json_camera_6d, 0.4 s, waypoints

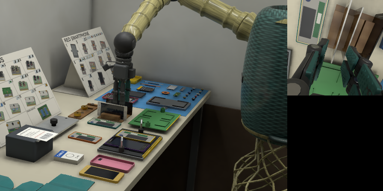R -91 11 1955, -7 95 30, 35 -26 90, 35. Base. Camera 1494, 7 -95 -30
{"arm": {"position": [-0.091, 0.011, 1.955], "rotation": [-0.934, -0.171, 0.313, 0.349, -0.256, 0.901], "gripper": 0.035}, "base": [0.000, 0.000, 0.000]}

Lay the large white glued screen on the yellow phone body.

{"arm": {"position": [-0.093, 0.029, 1.961], "rotation": [-0.936, -0.168, 0.308, 0.343, -0.256, 0.904], "gripper": 0.012}, "base": [0.000, 0.000, 0.000]}
